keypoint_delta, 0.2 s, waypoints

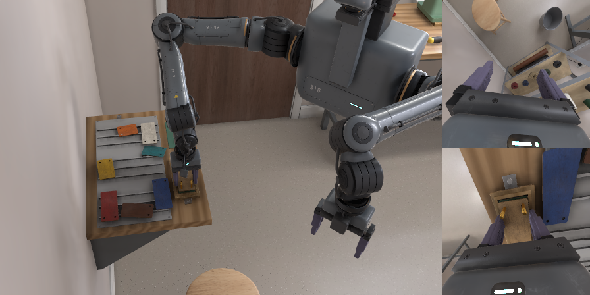R -61 1300 1128, 0 100 0, -98 0 -19, 53. L 299 919 640, 0 100 0, 83 0 -56, 94. Base. Camera 1331, 3 71 70, 100 -5 0

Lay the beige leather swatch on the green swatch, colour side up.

R500504500496500499504500501 L500500500 B500500500
